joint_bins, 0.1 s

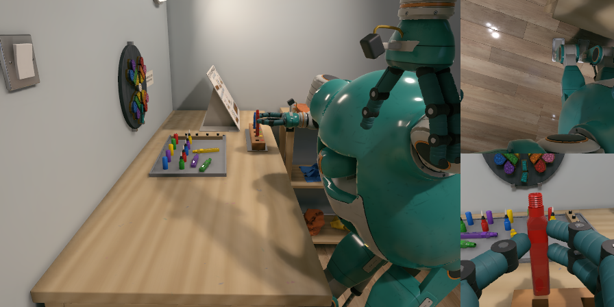R joints -54 3 48 137 -7 29 157, 162 -516 119, 97 -25 -1, -25 -97 0, 12, tips 0 -14 145, 12 15 146, -12 15 146. L joints 170 106 -82 131 -35 115 -17, 242 285 309, 0 0 -100, 0 -100 0, 126, tips 0 75 145, 12 -74 147, -12 -74 147. Torso joints 362. Base. Camera 580 645 441, -23 -91 -35, -97 25 0

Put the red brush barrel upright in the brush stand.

128 128 128 128 128 128 128 0 128 127 129 128 127 127 128 127 128 128 128 128 128 128 128 128 255 128 128 128 128 128 128 128 128 128 128 128 128 128
